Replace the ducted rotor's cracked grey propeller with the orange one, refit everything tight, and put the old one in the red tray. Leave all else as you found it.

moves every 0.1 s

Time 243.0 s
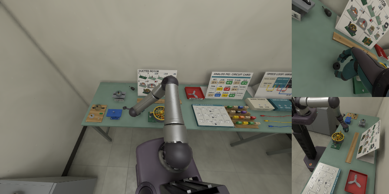C552 R483716372500600500534500594034t515521624i524570626m506571625r490540566l479539560e536600354 E490552

R501512499i500494500m500495500
R501508499t500503500i500494500m500495500
R501504499t500504500i500494500m500495500
Rt500504500i500494500m500495500
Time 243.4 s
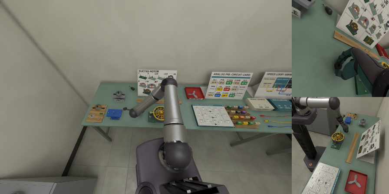C552 R483719372500600500534500594026t515524624i524564626m506565625r490540566l479539560e535603355 E490552

Rt500499500i500499499m500495500
Rm500494500
Rt501506499i499495499m500499499
Rt501514497i499492498m500498498r500501498l500501498
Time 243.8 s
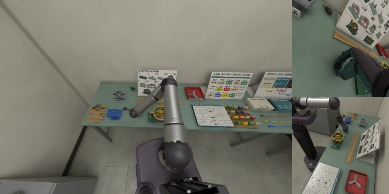C552 R483719372500600500534500594024t515523624i524563625m506561626r490540566l479539560e535603355 E490552

Rt501516497i499492499m500498498r500500497l501500497
Ri499492498m500496498r500500497l501501497
Rt502513497i498491497r500500497l501501497
Ri498490497r500500497
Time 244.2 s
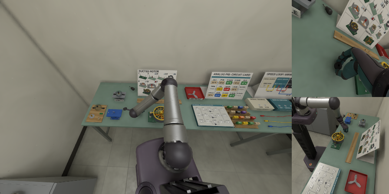C552 R483719372500600500534500594021t514526624i524562626m507561625r490540562l479540556e535603355 E490552

Rt502514497r500500497l500500498
R501497499r500500497l500500498
R501494499500499500500t503515496m499495498l500500498
R501487499500492500500i498490497r500501498l500501498
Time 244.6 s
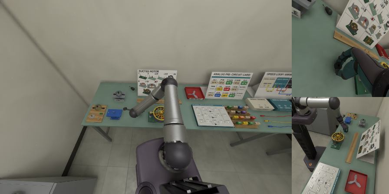C552 R483719372500600500534500594021t514526624i524562626m506561625r491540558l479540553e535603355 E490552

R500481500500482500500l500501498
R500474500500463500500i498489496r499501498
R501469500500445501500t502515496r499501499l500501499e537453484
R502463498500431500500t502516496i499488496e547445477
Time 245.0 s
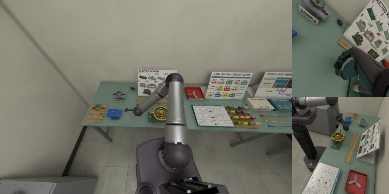C552 R483711373500600500495500600021t515526624i524562626m506561625r490541557l478542551e541593352 E490552

R505459497500424500500t502518495m500495498r500502499e551443471
R507456495500422500500i498488496e549446467
R512456493500421500500
R517458491500420500500
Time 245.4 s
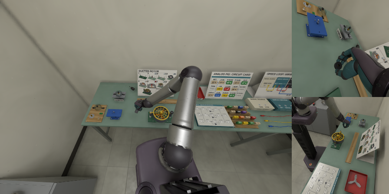C552 R483698372500600501424500564020t514526624i524562626m506561625r490543556l478542551e555576343 E490552

R524461490500420500500
R532467488499420499500e536499485
R539474487499420499500e525509494
R542483487499420499500e513517503
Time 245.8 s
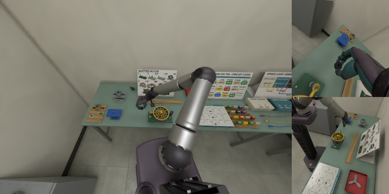C552 R492688369501600501401501485020t514526624i524562626m506561625r490543556l478542551e566573337 E490552

R542491487499421500500e501522511
R539496487499421500500
R536498488498421500500
R531500489498420499500
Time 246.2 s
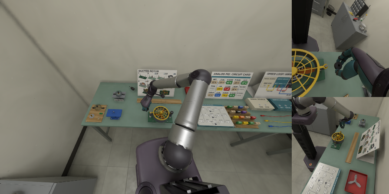C552 R502687365500600502437501422020t514526624i524562626m506561625r490543556l478542551e565578340 E490552

R526501491498423499500
R520501493499436499500
R516502495499453499500
R510503496499472499500
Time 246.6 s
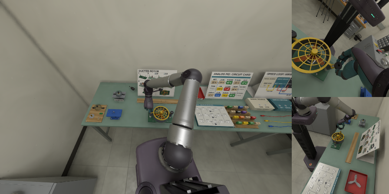C552 R511687362499600501508501400020t514526624i524562626m506561625r490543556l478542551e558581345 E490552

R506504497t504517496i498487496m500496499
R503504498
R501503499
hold
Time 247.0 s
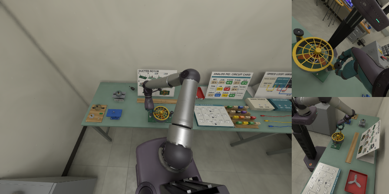C552 R511688362500600500516500401021t515526624i525562626m506561625r490543556l478542551e556581346 E490552

hold
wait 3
R500501498
R499504498500499500500t503517495i497486495
R499506497
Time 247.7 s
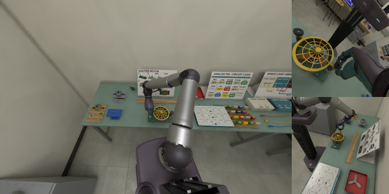C552 R511689362500600500516500401021t515526624i525562626m506561625r490543556l478542551e555582346 E490552

R499508498
R500509499
R500510499
R501508499
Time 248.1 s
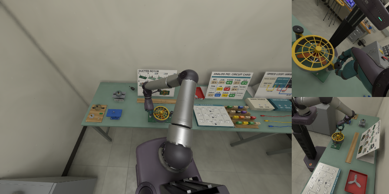C552 R511692362500600500517500401020t515526624i525562626m506561625r490543556l478542551e555584347 E490552

R501506499501502500500
R500503499501512500500
R500501500501525500500
R500501500500545500500
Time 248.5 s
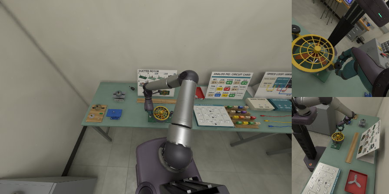C552 R511693362500600500508500400020t514526624i525562626m506561625r490543556l478542551e556584347 E490552

R500501501500561500500
R501501502500573501500
R501500502500578501500
R501500502500580501500
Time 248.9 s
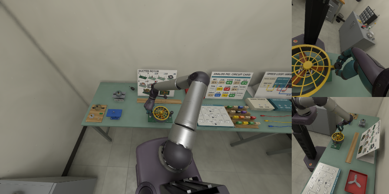C552 R510693362500600500443500418020t514526624i525562626m506561625r490543556l478542551e568582341 E490552

R502500502500581501500
R502500502500582500500
R503500502500582500500
R503500501501582500500
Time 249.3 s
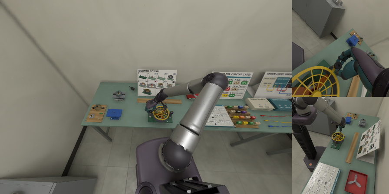C552 R510693363501600500401500489020t514526624i525561626m506560625r490543556l478542551e579575330 E490552

R504501500501582500500m500498499
R504500500501581500500
R504500499501581500500e500504503
R504500498501581500500
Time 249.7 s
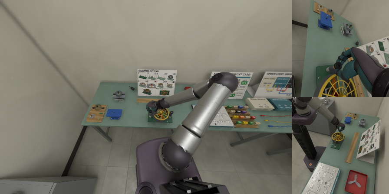C552 R511693364500600500427500569021t514525624i524560625m506560625r490543556l478542551e582572326 E490552

R504501498500581499500
R504501497500581499500e470530539
R503501496500580499500e462535543
R503500496500580498500e458540542
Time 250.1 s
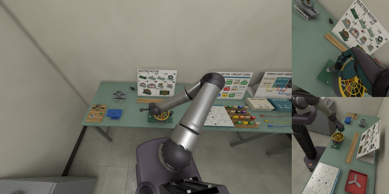C552 R511694364499600499494500600021t513524624i524560625m506560625r490543556l478542551e576579336 E490552

R502500496500580498500t506519495m500499500e457541539
R501500495500581498500e459541534
R500500495500581498500e465541528
R499501496499581499500e474539521
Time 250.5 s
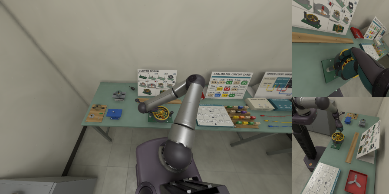C552 R513693363499600501579500562021t514524624i524560625m506560625r490543556l478542551e565591346 E490552

R498501496499580499500e478527515
R498501497499581499500e483519510
R497500497499581499500
R497500498500581500500
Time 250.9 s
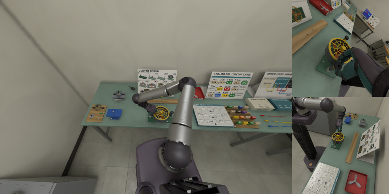C552 R512693362500600500598500481021t514525624i524560625m506560625r490543556l478542551e559598350 E490552

R497501499500581500500
R497501500500581501500e526523494
R498501501500581501500
R498501502500581501500
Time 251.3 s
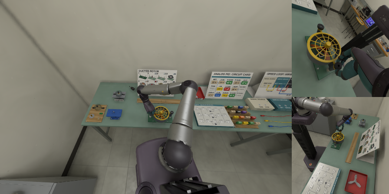C552 R511694361501600501550500414021t514525624i524561625m506560625r490543556l478542551e565604348 E490552

R499501502500581501500e552520476
R499500503500582501500
R500501503500582501500
R500500503500582501500e559505457
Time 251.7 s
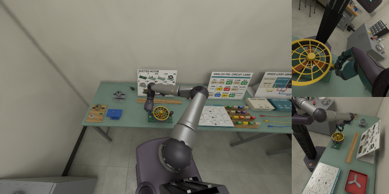C552 R511694362501600501468501405021t514525624i524561625m506561625r490543556l478542551e581609340 E490552

R501501503500582501500
R502501503501582501500
R503500503501578502500
R502500502501558502500t507518495
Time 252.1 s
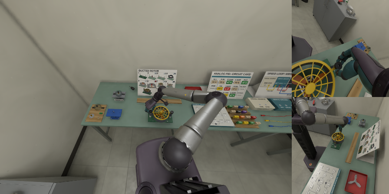C552 R510693363502600500407502462021t514526624i525561626m506561625r490543556l478542551e596604327 E490552

R502500501501535502500
hold
hold
hold
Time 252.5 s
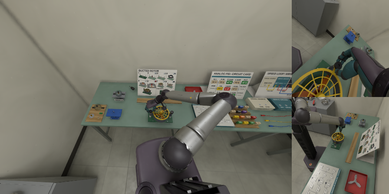C552 R511693363500600500400500491021t515526624i525562626m506562625r490543556l478542551e600599322 E490552

hold
Rt504513497i497489496
R501501500500498500500t501504499i499496499m500499500
R501501500500488500500t500499500i500501500m500501500
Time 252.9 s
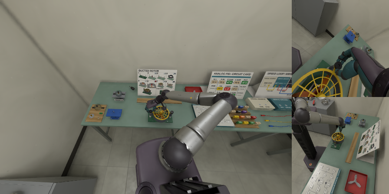C552 R511693363500600500400500491021t515526624i524563626m506562626r490543556l478542551e600600321 E490552

R501501500501475500500t500497500i501503500m500503500
R501500500501456500500t500495500i500504500m500505500
R501500499501440500500t500494500i500509499m500510499r500498503l501498502
R500499499500428500500t500498500i499508499m500510499r500497504l500499503
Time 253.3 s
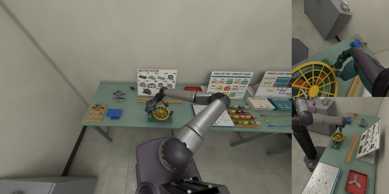C552 R511693363500600501410501455033t514521624i525569626m506568625r490542557l478541552e596606327 E490552

R500499498500422500500i499505500m500505500r500500505l500498506
R500498498499420500500i499500500m500500501r500499503
R500498498499420499500i500498500r500500502l500500503
R500498499499420499500i500498500r500500502l501500502e443498535
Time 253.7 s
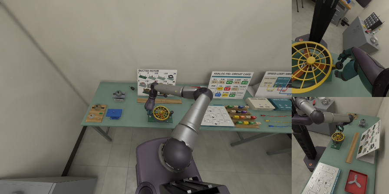C552 R512693362499600501473501404037t515521624i524573625m506573626r490541562l478539557e581608340 E490552

R500498500500420499500r500500502
R500498500500419499500r500500502
R499499500500419499500r500500502l500500501e451475518
R499499500500419499500r500500502
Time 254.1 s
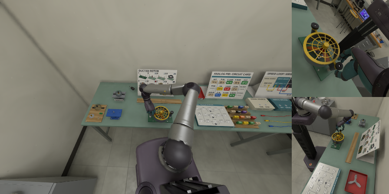C552 R512693362499600500555501416036t515521624i524572625m506572626r490541564l479539559e566605348 E490552

R499499500500419499500
R500498500500419499500
R500499500500419499500
R500499499501420499500
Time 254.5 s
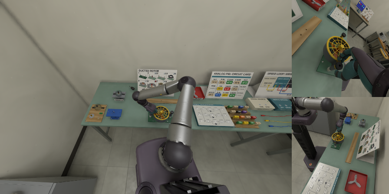C552 R512693362499600500599501487036t515521624i524572625m506572626r490541566l478539559e558595350 E490552

R500499499501420499500
R500499498500420499500e515467485
R500499498500420500500
R499499497500419500500e535467473
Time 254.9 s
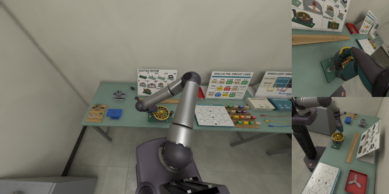C552 R512693363500600500581500558036t515521624i524572625m506572626r490541566l478539559e560585346 E490552

R499499497500419500500
R500498496500419500500e545468460
R500498496500420500500e546470457
R501499496500420500500e543476457
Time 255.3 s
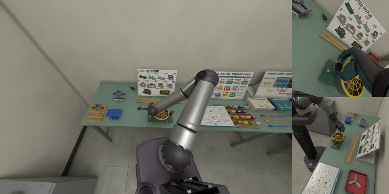C552 R511693363500600500498500600036t515521624i524572625m506572626r490541566l478539559e572575335 E490552

R501499496500419501500
R503499497500419501500
R504499497500419501500
R505500497500420500500
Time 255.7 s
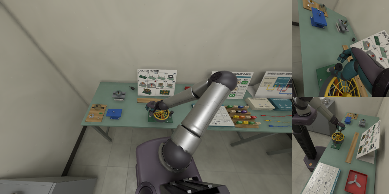C552 R510692363500600500423500564037t515520624i524572625m506572626r490541566l478539559e581570326 E490552

R506500498500420500500t500502501e509521508
R505500498499420500500
R504499499499420500500t500501500
R503499500499420500500
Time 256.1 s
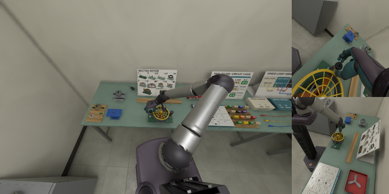C552 R511693362500600501401500483035t515522625i524572625m506572626r490541566l478539559e582577329 E490552

R502499500499420500500
R502499501499420499500
R501499500499420499500
R500498501499420499500
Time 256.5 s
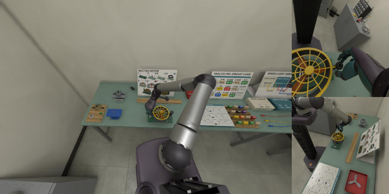C552 R512693362499600502449501414035t515522624i524572625m506572626r490541566l478539559e571584340 E490552

R499498501499424499500
R499498501499444499500
R499498500499467498500
hold
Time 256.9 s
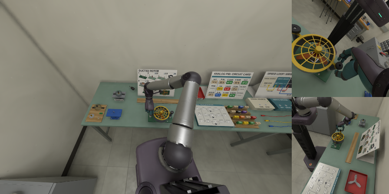C552 R512693362499600501510501400035t515522624i524572625m506572626r490541566l478539559e559586346 E490552

hold
hold
hold
hold
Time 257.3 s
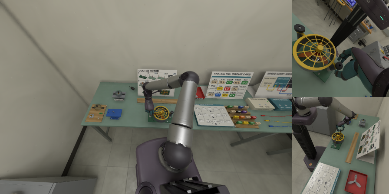C552 R512693362501600500517500401035t515522624i524572625m506572626r490541566l478539559e557586347 E490552

R500500499
hold
R499501499
hold
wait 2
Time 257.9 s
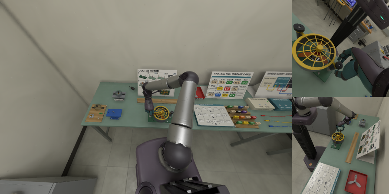C552 R511693362501600500517500401035t515522624i524572625m506572626r490541566l478539559e557587347 E490552

hold
R501498499t500504500i500495500m500494499
R501498499500500501500
Rt500504500i500494500m500494500
Rt500504500i500494500m500496500
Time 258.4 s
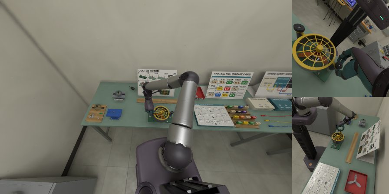C552 R511693362500600500517500401025t515526624i524566626m506566625r490541566l478539559e557586347 E490552

Rt500501500i500494500m500495500
R500499499500502500500t500502499i500498499m500499499
R500499499500511500500t501509497i499496498m500496498r500500499l500500499
R500500499500525500500t502516495i499493497m500494497r500500497l501500497
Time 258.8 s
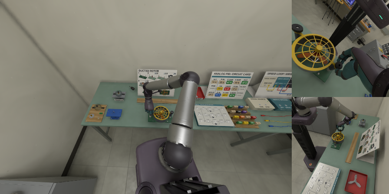C552 R511693362500600500512500401023t515527624i524565625m506564625r490541565l478539559e558586347 E490552

R501499499500544500500t502517496i498492498m500493498
R501499499500561500500m500493498r500500497l501501497
R501499499500572500500r500500497
R501499499500578501500l500500498
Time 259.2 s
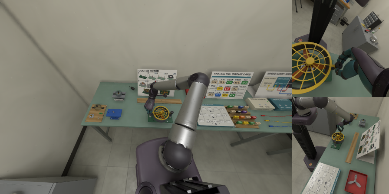C552 R511693362500600501452501412022t515528624i523564625m506564625r490541561l479540555e567585342 E490552

R500499499500580501500r500500497l500500498
R500499499500581501500
R500499499500581501500r500501497l500501498
R500499499500581501500
